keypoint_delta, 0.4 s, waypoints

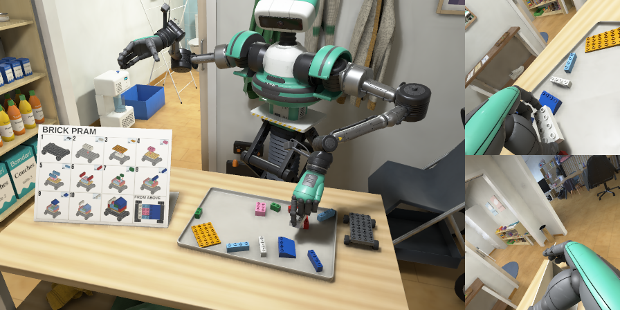R -299 296 1169, 6 34 -94, -100 3 -6, 96, tips 15 -12 123, 21 106 124, 4 106 125, -13 107 122, -28 104 102. L 206 656 828, -1 100 -1, 50 1 86, 38, tips 16 -11 125, 14 -83 125, 6 -45 63, -10 -42 56, -22 -41 51. Camera 732, 1 48 88, 100 -2 0

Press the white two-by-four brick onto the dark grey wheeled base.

R501500500498499500498499501 L594498502488499491513500512t502473495i503527495m500500500r500498499l500500499
